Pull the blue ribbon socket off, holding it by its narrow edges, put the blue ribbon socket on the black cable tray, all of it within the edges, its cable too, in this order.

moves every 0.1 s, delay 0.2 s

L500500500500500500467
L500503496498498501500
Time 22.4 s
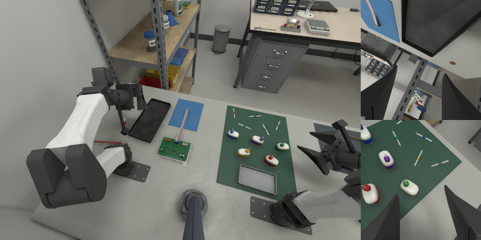C553 R621635320470572563574476563075 L458636362538568563408529525075

L502509488494494503500
L508513479491491506500
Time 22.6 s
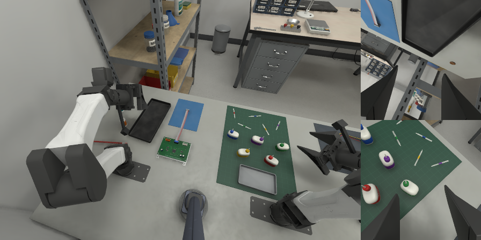C553 R621635320470572563574476563075 L458636362538568563408529525062

L517517468489489508500
L524521460488487511500
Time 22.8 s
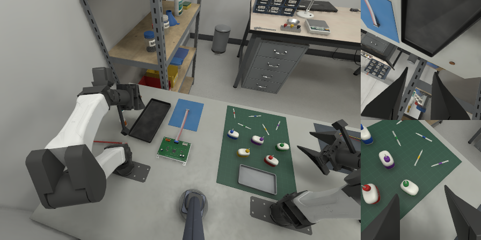C553 R621635320470572563574476563075 L458636361537569563407528524042

L528523455489486513500
L530519455492485515500
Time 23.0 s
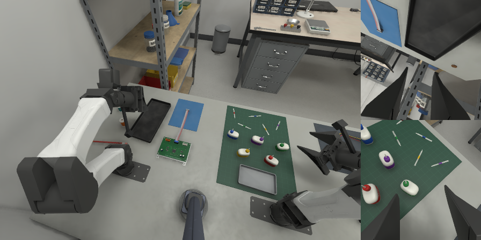C553 R621635320470572563574476563075 L463637358535571561406526524042

L529513458496485515500
L528510460499485515500
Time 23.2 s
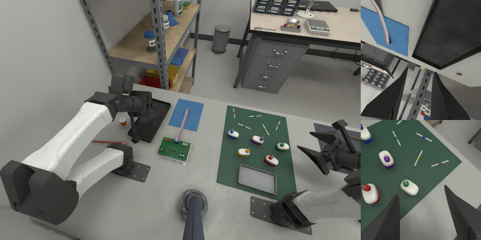C553 R621635320470572563574476563075 L471639351533575557406522525042

L529508462502487514500
L532503465505490512500
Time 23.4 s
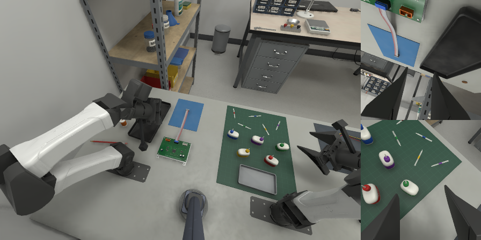C553 R621635320470572563574476563075 L478642343529579554405516526042

L533500468506493509500
L528500474506495506500
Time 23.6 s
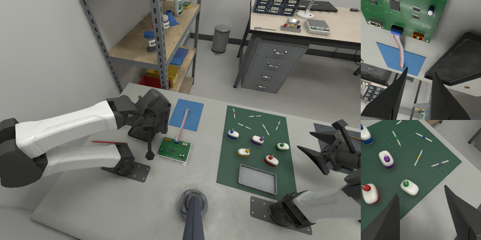C553 R621635320470572563574476563075 L484644335523582553404509527042

L520499481505496504500
L512498490504496502500
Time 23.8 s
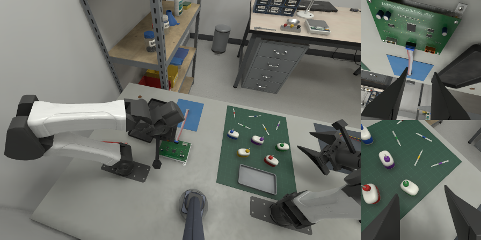C553 R621635320470572563574476563075 L490645329519582554404502530042

hold
hold
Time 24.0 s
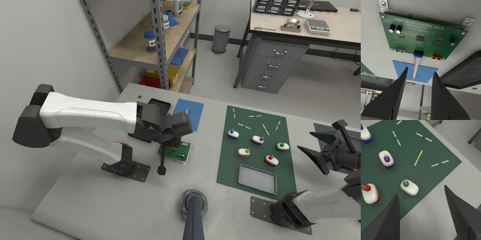C553 R621635320470572563574476563075 L493646325517582555405499530042

L501495503502497499500
hold
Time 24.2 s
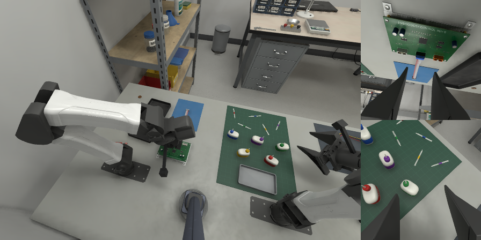C553 R621635320470572563574476563075 L494646324516581556404499529042

hold
L504499505502500499500
L508506510504501499500
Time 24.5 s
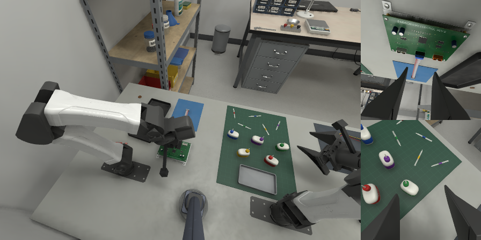C553 R621635320470572563574476563075 L493646325515581556404499528042

L511512516506501498500
L514519522507501498500
L511524523
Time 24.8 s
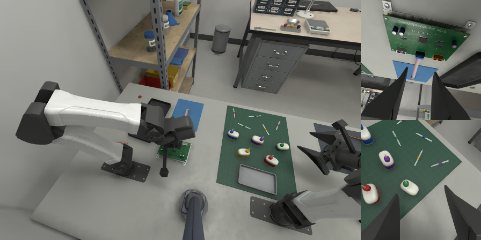C553 R621635320470572563574476563075 L494646325515581557404499528042

L509524521505501500500
L507520515
